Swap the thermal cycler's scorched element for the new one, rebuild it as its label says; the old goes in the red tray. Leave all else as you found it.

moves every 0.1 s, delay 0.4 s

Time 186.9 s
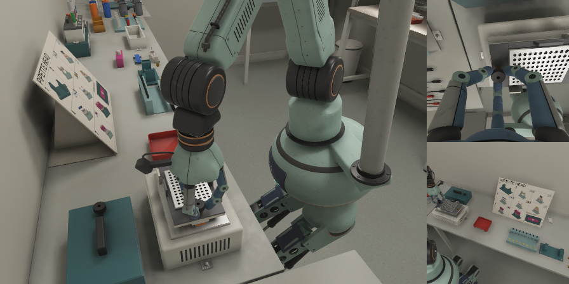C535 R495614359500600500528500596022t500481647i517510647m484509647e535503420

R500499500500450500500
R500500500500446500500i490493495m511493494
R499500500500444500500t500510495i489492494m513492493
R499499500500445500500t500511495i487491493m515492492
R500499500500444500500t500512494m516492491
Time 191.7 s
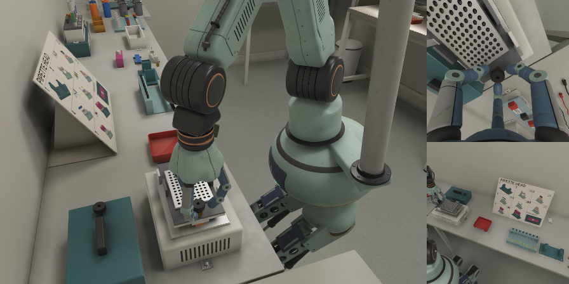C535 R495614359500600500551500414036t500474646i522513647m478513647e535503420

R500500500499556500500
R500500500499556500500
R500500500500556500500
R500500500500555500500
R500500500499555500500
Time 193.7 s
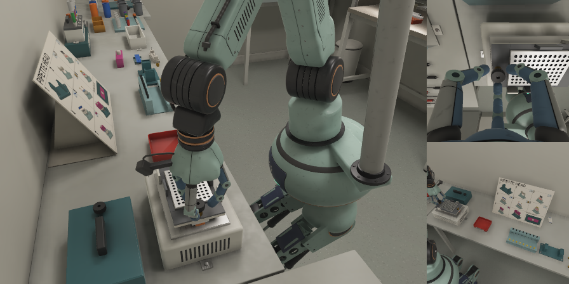C535 R495614359500600500524500597036t500474646i522513647m478513647e535503420

R500498500500499500500
Rt500505500i496498500m504497500
R500499501500499500500t500499500i496498500m504497500
R500500501500498500500t500499500i496498500m504497500
R500500500500498500500t500502500i499500500m501500500
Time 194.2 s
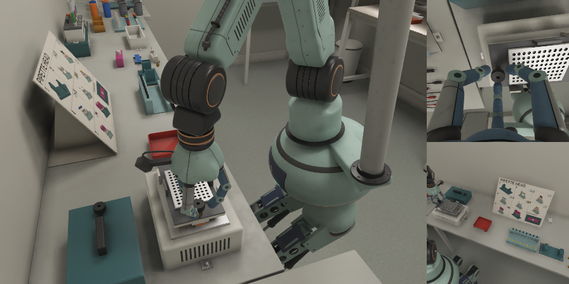C535 R495613358500600500530500595028t500481647i520511647m480512647e535503420

R500500500500495500500t500507497i495497497m505498497
R500500500500489500500t500511495i490494494m510495494
R500500500500480500500t500512495i487492493m513493493
R500499500500470500500
R500499500500459500500
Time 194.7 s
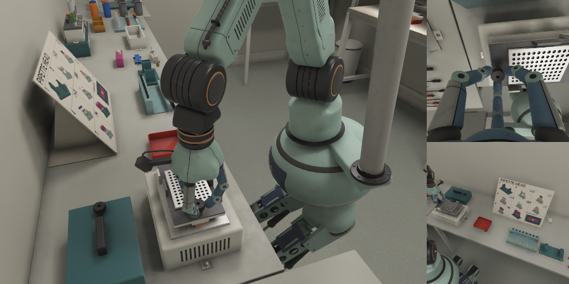C535 R495613359500600500525500597022t500481647i517510647m483509647e535503420

R500499500500449500500
R500499501500445500500
R500500501500445500500
R500500500501445500500
R500499500501445500500
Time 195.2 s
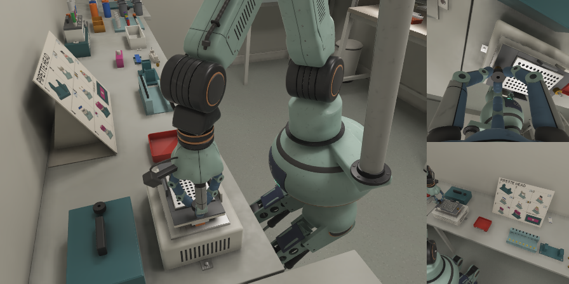C535 R495613358500600500462500592020t500482646i516510646m484509646e535503420

R500499500500444500500
R500500500500444500500
R500500500500444500500
R500500500500444500500
R500500500500445500500
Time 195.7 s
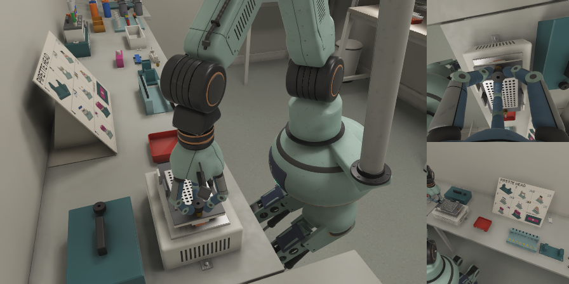C535 R495613359500600500401500514020t500482647i516510646m484509646e535503420

R500500500501444500500
R500500500501444500500
R500500500500444500500
R500500500500445500500
R500500500500445500500
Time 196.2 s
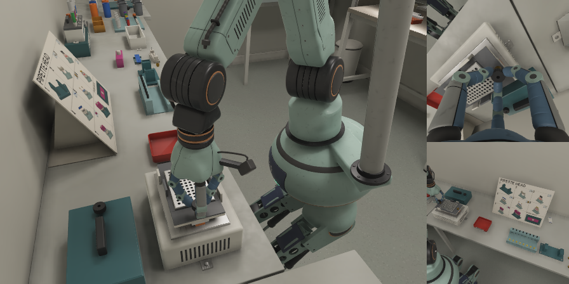C535 R495613359500600500431500428020t500483647i516509646m484509646e535503421

R500500500500445500500
R500500500500446500500
R500500500500457501500
R500500500500468501500
R501500500501483500500
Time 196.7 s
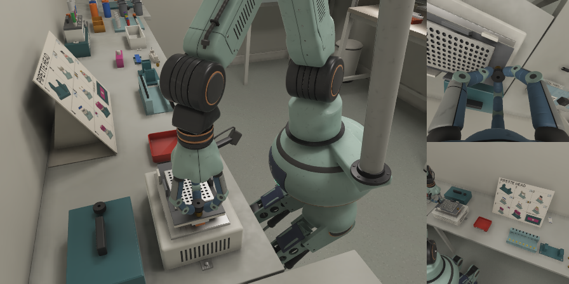C535 R495613359500600500538499407020t500482647i516509646m484509646e535503420

hold
hold
R500500500
R500499500
R500493500
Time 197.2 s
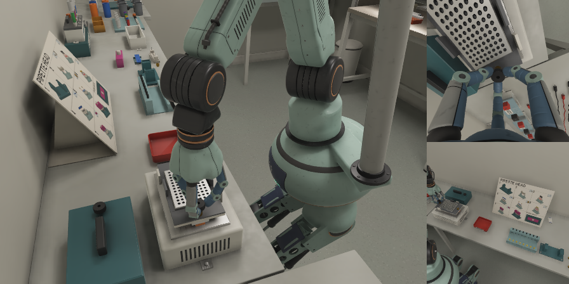C535 R495613359500600500577500436020t500482647i516509646m484509646e535503420

R500486500
R496481498499499500500
R490480494500498500500
R479488486500495500500
R467498478500492500500
R461505474500491500500
